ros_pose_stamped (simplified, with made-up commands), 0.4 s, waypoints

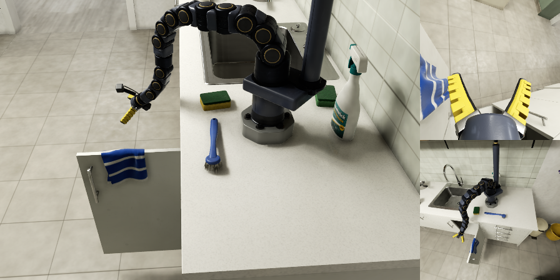R 139 -532 821, 20 -73 -65, -80 -51 32, 78. Camera 879 548 1680, -58 -52 -62, -66 75 -1
pose: {position: {x: 0.1388, y: -0.5317, z: 0.8208}, orientation: {x: 0.826, y: -0.379, z: 0.268, w: 0.319}}
gripper: {position: 0.0781}

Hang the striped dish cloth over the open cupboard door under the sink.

pose: {position: {x: 0.1333, y: -0.5358, z: 0.8786}, orientation: {x: 0.817, y: -0.384, z: 0.272, w: 0.333}}
gripper: {position: 0.0880}
